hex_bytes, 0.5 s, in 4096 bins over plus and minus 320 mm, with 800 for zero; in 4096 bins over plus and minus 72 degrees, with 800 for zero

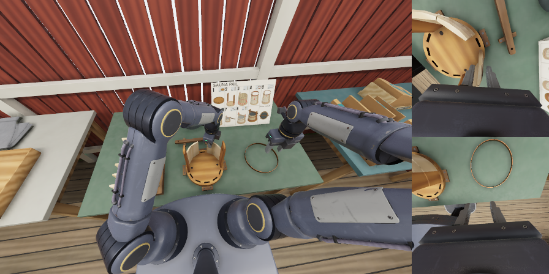R 290 512 294, 0 100 0, 99 0 13, 45. L 27 633 401, 0 100 0, 38 0 92, 26. Base. Camera 771, 0 82 57, 100 0 0

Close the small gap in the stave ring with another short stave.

80080080080080080097C8F07A663D8008037B9C32800800800
